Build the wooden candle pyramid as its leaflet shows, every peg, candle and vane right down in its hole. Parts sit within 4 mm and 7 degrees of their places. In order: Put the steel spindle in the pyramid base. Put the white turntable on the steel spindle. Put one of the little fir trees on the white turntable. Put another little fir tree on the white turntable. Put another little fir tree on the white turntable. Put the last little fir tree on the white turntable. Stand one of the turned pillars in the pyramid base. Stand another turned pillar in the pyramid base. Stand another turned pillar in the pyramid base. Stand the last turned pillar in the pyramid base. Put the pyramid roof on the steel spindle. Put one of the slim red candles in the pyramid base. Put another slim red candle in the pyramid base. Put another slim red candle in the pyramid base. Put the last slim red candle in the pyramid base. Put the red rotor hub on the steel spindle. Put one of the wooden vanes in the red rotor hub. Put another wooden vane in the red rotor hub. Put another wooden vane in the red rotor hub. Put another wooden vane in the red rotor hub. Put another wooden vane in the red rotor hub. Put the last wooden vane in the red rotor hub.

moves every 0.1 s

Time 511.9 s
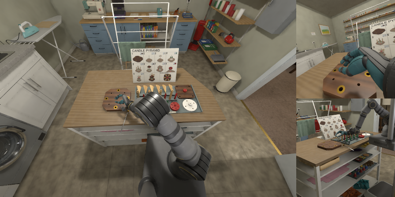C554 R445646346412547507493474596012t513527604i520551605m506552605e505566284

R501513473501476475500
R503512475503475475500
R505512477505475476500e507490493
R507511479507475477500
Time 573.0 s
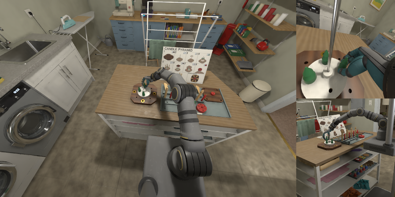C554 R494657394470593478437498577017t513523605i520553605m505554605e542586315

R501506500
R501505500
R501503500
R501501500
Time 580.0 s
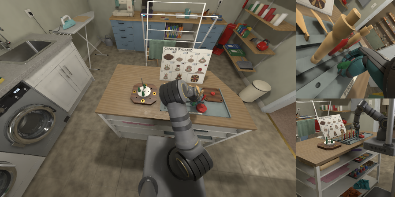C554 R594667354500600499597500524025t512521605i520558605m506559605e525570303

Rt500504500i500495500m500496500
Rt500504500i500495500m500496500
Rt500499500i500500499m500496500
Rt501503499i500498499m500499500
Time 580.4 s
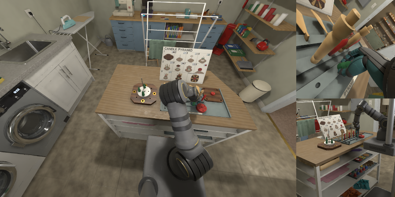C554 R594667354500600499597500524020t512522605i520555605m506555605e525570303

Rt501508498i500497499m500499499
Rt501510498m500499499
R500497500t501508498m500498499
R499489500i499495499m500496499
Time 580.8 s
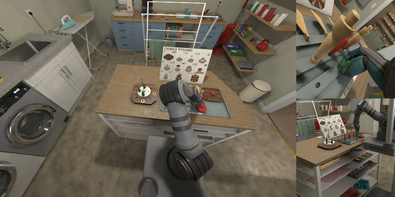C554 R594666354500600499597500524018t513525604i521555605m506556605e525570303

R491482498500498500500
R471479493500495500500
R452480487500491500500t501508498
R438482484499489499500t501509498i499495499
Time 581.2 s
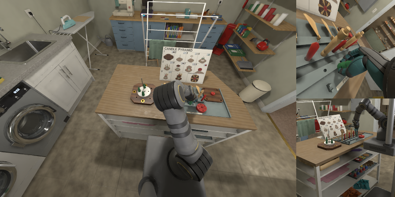C554 R584659351500600500595500530018t513524604i520554605m506555605e519564295

R433484483499488499500t501510497m499496498
R430485486499487499500t501511497i499494498
R430486491499484500500
R430487500499481499500
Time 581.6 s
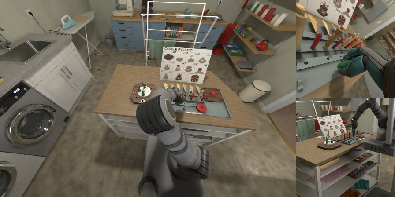C554 R555653346502600499587499549017t513525604i520554605m505555604e508559276

R431488510499477499500
R432490522499474499500
R436492532499471499500
R441494541499469498500
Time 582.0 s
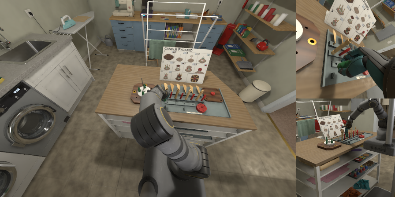C554 R530649355504600499565498576017t513525604i520554605m505555604e505558269

R445495547500467498500
R448496551500466498500
R451498551500467499500
R454501549500469499500
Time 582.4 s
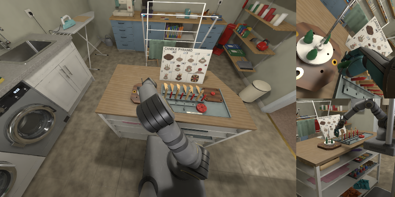C554 R510648373508600501527497596017t512525604i520554605m505555604e507561278

R463505541500474500500
R478513525500484500500
R493516511
R500512503501499501500
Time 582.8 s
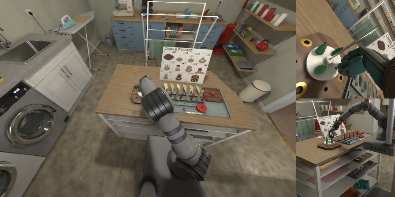C554 R502652381509600502509498600017t512525604i520554605m505555604e510565288

hold
hold
hold
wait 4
R503503501501500503500
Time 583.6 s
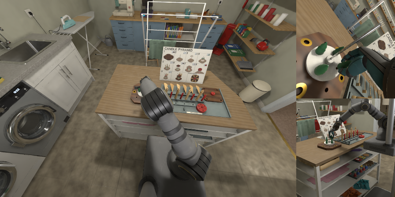C554 R502653382508600503509497600017t512525604i520554605m505555604e509566289

R505507501503501505500
R505508501503501505500
R503506500502501503500
R502504500
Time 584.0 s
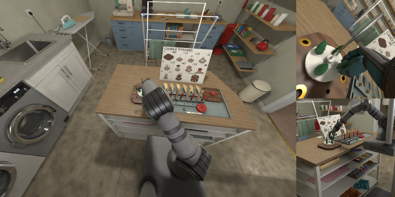C554 R503656382503600505510494599017t512525604i520554605m505555604e510566289

R501504500500500501500
R501505500
R501506500
R501506500
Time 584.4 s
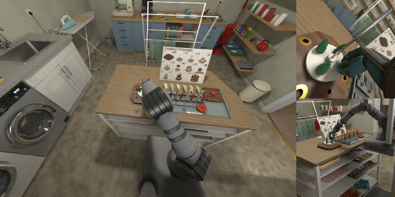C554 R503658382502600506510494599017t512525604i520554605m505555604e510567290

R501505501
R501503501
hold
hold
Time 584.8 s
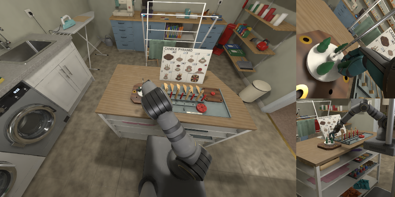C554 R503659382502600505510494599017t512525604i520554605m505555604e509568291

Rt501508498m501497499
Rt500503499i499498499m500499499
Rt500499500i500501500m500501500
Rt500499500
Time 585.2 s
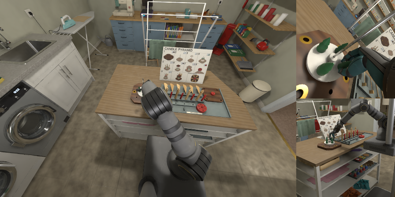C554 R503659382502600505510494599018t512524604i520554605m505555604e509568291

Rt500499500i500502500m500502500
Rt500498500i500503500m500503500
Rt500495500i500505500m500505500
Rt501494500i500506500m500505500
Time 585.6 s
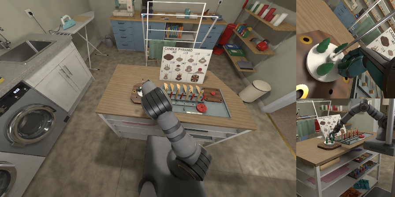C554 R503659382502600505510494599025t512521604i520558605m505559604e509568291

Rm500503501
Rm500502501
hold
R505496499
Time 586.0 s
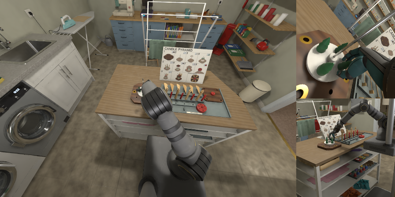C554 R503659382502600505510494599033t513517604i520562605m505562605e509568291

R511492498
R521483496500500499500
R531475494499499498500
R538466491498498495500
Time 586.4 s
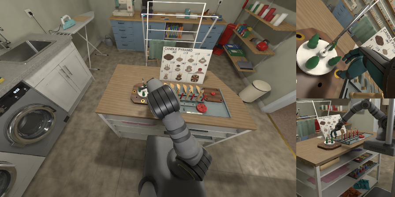C554 R510654381503600505510494599033t513516604i520562605m505563605e514563289

R542461489497497492500
R544459487497497489500
R545459486497496488500
R544466487497496488500
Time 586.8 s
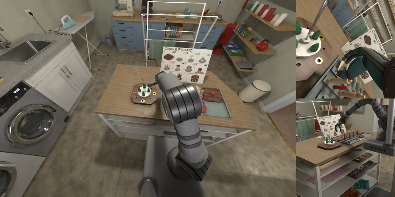C554 R528637376517599502504497600033t513516604i520563605m505563605e524553282

R541475488496496489500
R530491491497498492500
R517504495
R507509499
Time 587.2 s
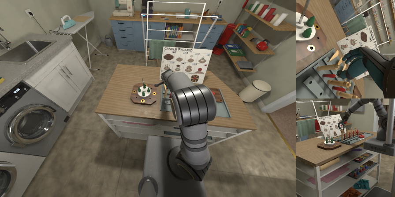C554 R538635373526597500501499600033t513516604i520563605m505563605e528550278

hold
hold
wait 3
R500508500
R500517501
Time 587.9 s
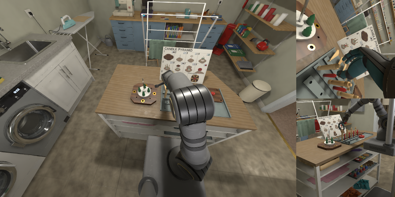C554 R538636373526597500501499600033t513516604i520563605m505563605e527550279

R500528501
R500534501
R500531500
R501523500
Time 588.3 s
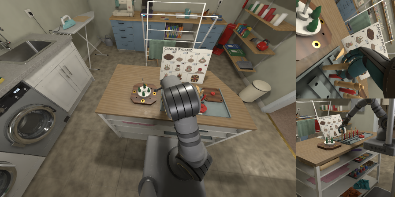C554 R538646373526597500501500600033t513516604i520563605m505563605e523555284

R501512500
hold
hold
hold
Rt500505500i500496500m500495500
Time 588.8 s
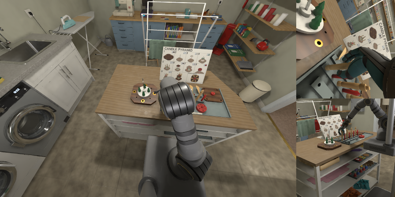C554 R538651373526597500501499600033t513516604i520563605m505563605e522556286

R501500500499500500500
Rt500505500i500496500m500495500
Rt500504500i500496500m500495500
Rt500503500i500496500m500495500
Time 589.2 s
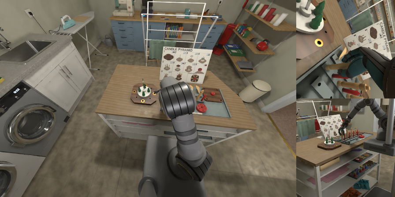C554 R538651373526597499501500600023t513522604i520558605m505557605e522556286

Rt500503500i500496500m500495500
Rt500503500i500496500m500495500
Rt500504500i500496500m500495500
Ri500496500m500494500
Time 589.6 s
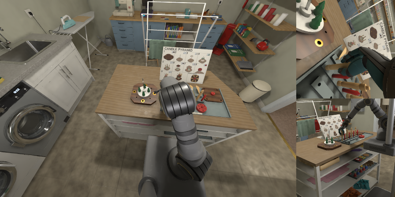C554 R538651373526597499501500600015t513525604i520553605m505551606e522556286

Rt500499500i500496500m500500499
Ri500495500
Rt500502500i499500500m500498499
Rt500510498i499499499m500494499
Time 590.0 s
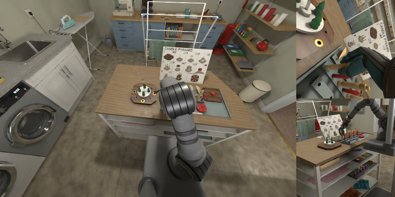C554 R538651373526597499501500600014t513523605i520550606m505550605e522556286

Rt501515496i499497498m500492498
R501495500i499495498
R501488500
R490482498500497500500m500492497
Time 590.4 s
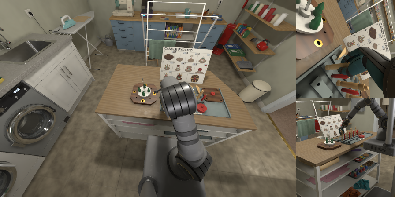C554 R538649373526597499501500600011t513526604i520550605m505549606e523555285

R471481493500493500500
R452484488501490500500
R440488485501488500500
R435491484500486500500
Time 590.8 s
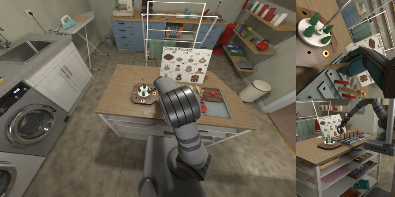C554 R526643370526597503492500600011t514526605i520550605m506549606e521552278

R433492484500485501500
R434492490500486501500
R433490499500486500500
R437493509500487500500
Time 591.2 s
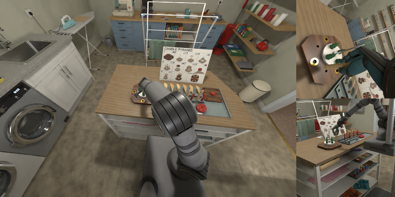C554 R500640365525597508474499596011t514526605i520550605m506549606e517553274

R442497516500489501500
R455505516500492501500t500513496m499491495
R471511511t500515495i499494498m499490495
R487512505t500516495i499493498
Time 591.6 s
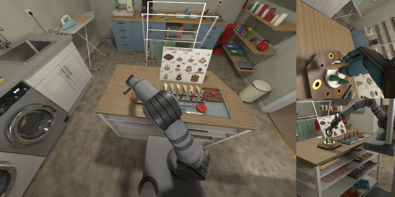C554 R479640370524597510461500592011t514526605i520550605m506549606e511559280

R496507501m499490495
hold
hold
R502500500500499500500
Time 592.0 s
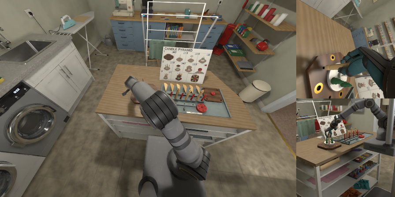C554 R477643371523597511461499592011t514526605i520550605m505549606e510560280

hold
hold
R501503502
R501507503
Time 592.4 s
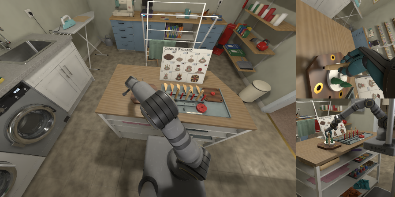C554 R477643371523597511460499592011t514526605i520550605m505549606e510560281

R501507503
R501505502
R501504501
R501505500
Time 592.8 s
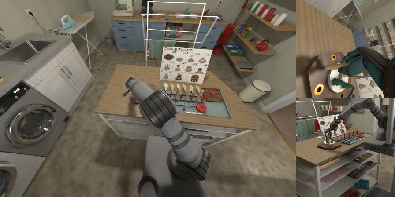C554 R477646372523597511460499592011t514526605i520550605m505549606e509561282

R501506500
R501507500
R501507500
R501506500
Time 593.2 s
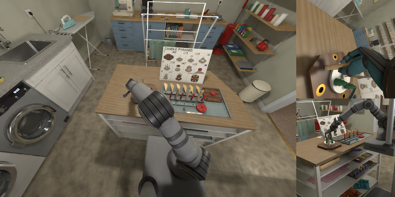C554 R477648372523597511460499592011t514526605i520550605m505549606e508563282

R501504500
hold
hold
Rt500508497i500497499m500495497
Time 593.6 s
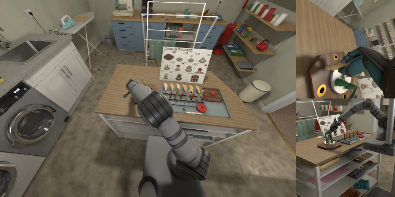C554 R477649372523597511460499592011t513526605i520550605m505549605e507563283

Rt501500500i500500501m500499500
Rt500499500i500501500m500501500
Rt500499500i500502500m500502500
Rt500498500i500502499m500502500
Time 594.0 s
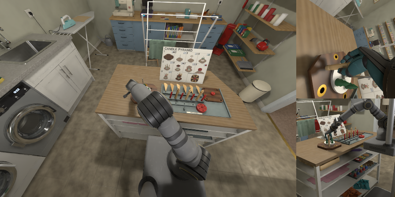C554 R477649372523597511460499592014t514524605i520551605m505550606e507563283

Rt500498500i500503500m500503500
Rt500493500i500508500m500510500
Rt499494500i500509501m500510500
Ri500507500
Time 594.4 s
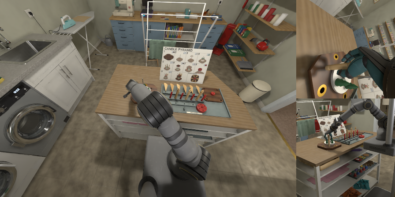C554 R477650372523597511460499592029t513518605i521559606m505560606e507563283

hold
hold
hold
R501495500
R500488498
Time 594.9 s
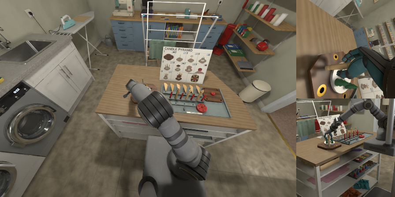C554 R477649371523597511460499592032t513517605i521561605m505561606e508563282

R499476496500501500500
R499463493
R502452492499502500500
R508447491499503500500
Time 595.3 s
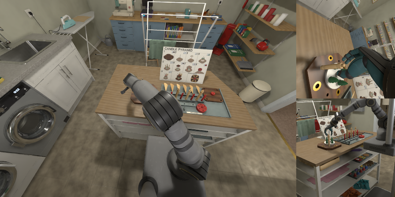C554 R477637369523597511461499592032t513517605i521561605m505561606e512558278

R519449492500506500500
R532455493500509500500
R546466496500511500500
R557480499499513500500
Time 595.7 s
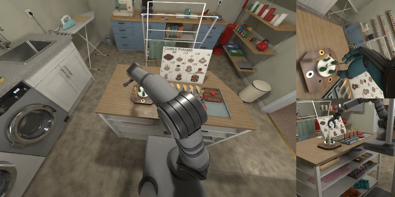C554 R490619367524597508472499596032t513517605i521561605m505561606e521550272

R563494502499514500500
R566504504500515499500
R567510506500515499500
R567513506500515500500
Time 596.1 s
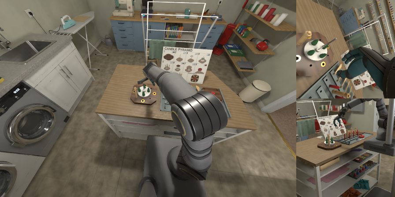C554 R514620368525597503491499600032t513517605i521561605m505561606e528547270

R568514506500515500500
R567513505500515500500
R567513506500515500500
R567514506500515500500
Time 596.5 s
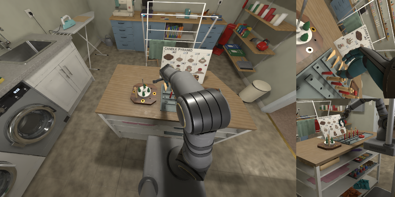C554 R536625370525597498509499600032t513517605i521561605m505561606e531547273

R564515505500514500500
R559517504500513500500
R544519502500510499500
R524519499
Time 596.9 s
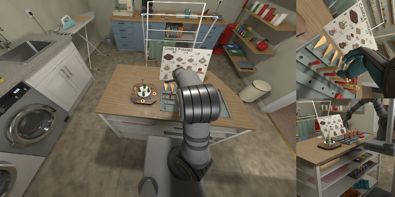C554 R558631371524597494525500597032t513517605i521561605m505561606e531549279

R508515498
R502508498500500500500
hold
hold
hold
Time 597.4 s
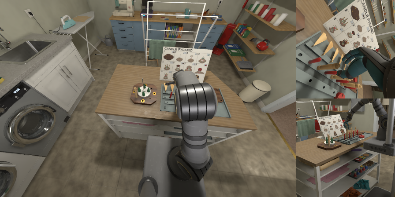C554 R560635370525597493527500596032t513517605i521561605m505561606e531550281

hold
R500500501
hold
R500500501
R500500500
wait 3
R501508501
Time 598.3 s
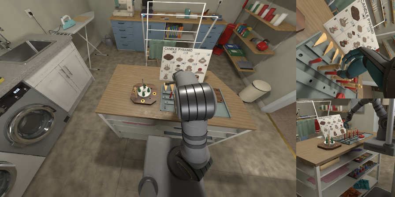C554 R560635370525597494527500596032t513517605i521561605m505561606e530550281

R501517501
R501528501
R501533501
R501531501
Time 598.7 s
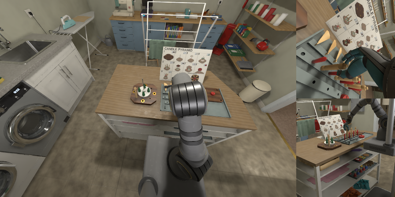C554 R560643371525597493527500596032t513517605i521561605m505561606e528554286

R500523500
R500512500
hold
hold
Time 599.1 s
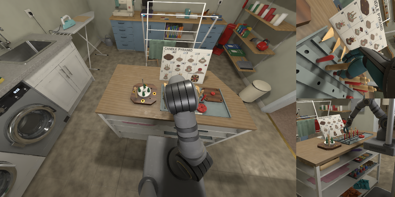C554 R560651371525597493527500596032t513517605i521561605m505561606e526556289

R501500500
hold
Rt500507500i499495500m500494500
hold
Ri500495500m500494500
Rt500505500i500495500m500494500
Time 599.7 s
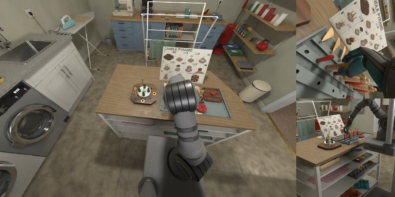C554 R560651371525597493527500596021t513523605i520557605m505556606e526557289

Rt500504500i500495500m500494500
Rt500505500i500495500m500494500
Rt500505500i500495500m500494499
Rt500500499i500495500m500499499
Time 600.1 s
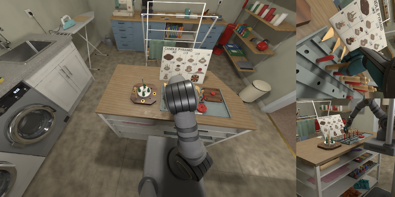C554 R560651371525597494527500596013t513525605i520552606m505551606e526556289

Rt500506498i500498499m500497498
Rt501513496i499497498m500494497
Rt501518495i499495498m500492497
Rt501514496i499495498m499493497
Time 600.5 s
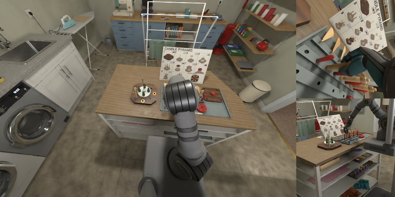C554 R560651371525597493527500596011t513527605i520551605m506550606e526557289

R501495500t501512496
R501489500t501512496
R492484496
R477482489500497500500
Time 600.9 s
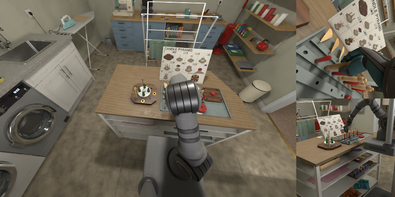C554 R559647370525597494527500596011t513527604i520551605m505550605e526555287

R460485482500495500500
R447490479500493500500
R440493483500493500500t501514495i498493498m500492497e478497472
R437492492500494500500t501516495
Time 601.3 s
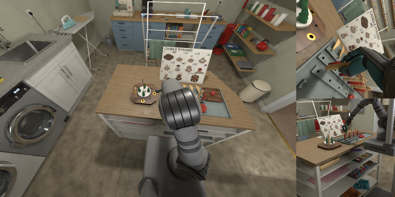C554 R541643364525597496519499598011t513527604i520551605m505550605e520552276

R438490504500495500500t501516494i498492497m500491496
R439489514500496500500
R442492517500497500500
R447498515500497501500
